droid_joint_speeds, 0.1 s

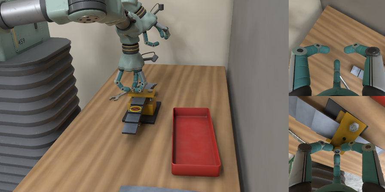R joints 100 -4 -116 90 -100 76 -22, 435 88 933, -1 0 -100, 0 -100 0, 23, tips 0 -20 132, 17 10 133, -17 10 132. L joints 93 75 -96 128 -158 95 -1, 497 419 1039, 57 25 -78, 75 -55 37, 41, tips 0 28 133, 25 -14 133, -25 -14 133. Torso joints 412. Base. Camera 698 -824 1368, -21 87 -44, 98 21 -4

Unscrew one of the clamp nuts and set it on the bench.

[-0.07, 0.08, 0.09, 0.10, -0.20, 0.03, 2.06, 0.84, 0.000, 0.000, 0.000, 0.000, 0.000, 0.000, 0.000, 0.000, 0.000, 0.00, 0.00, 0.00, 0.00, 0.00, 0.00, 0.00, 0.71, 0.000, 0.000, 0.000, 0.000, 0.000, 0.000, 0.000, 0.000, 0.000, 0.000, 0.000, 0.000, 0.00]
